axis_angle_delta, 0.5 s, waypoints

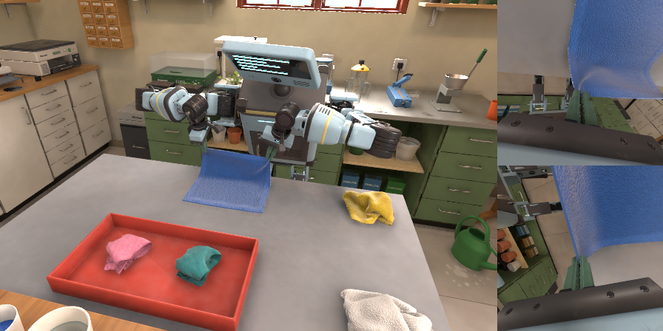R 314 -277 913, -31 0 -95, 95 0 -31, 3. L 315 -12 916, -25 -29 -92, 3 -96 29, 4. Base. Camera 1348 124 1476, -85 -18 -50, -22 98 2

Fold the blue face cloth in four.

right position: 5.5 -0.1 1.5; rotation: -0.04 1.00 0.06 3.1; gripper: 0.2
left position: 5.6 0.1 1.4; rotation: -0.35 0.93 -0.12 3.5; gripper: 0.1
base: 0.0 0.0 0.0
